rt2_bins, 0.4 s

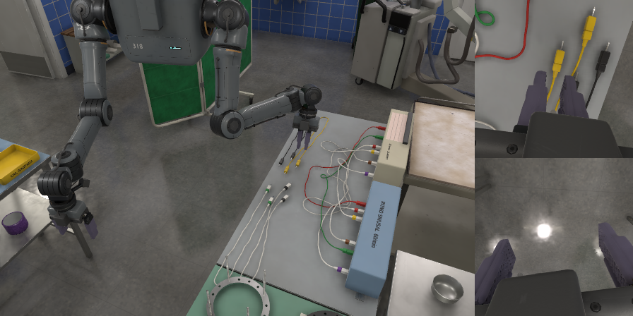R 585 -149 101, 0 0 -100, 0 -100 0, 94. L 26 512 83, 30 -5 -95, -16 -99 0, 18. Base. Camera 1196 503 996, -75 -17 -65, -19 98 -3

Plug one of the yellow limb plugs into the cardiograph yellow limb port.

0 128 128 128 128 128 128 0 129 123 128 127 127 121 205 128 128 128
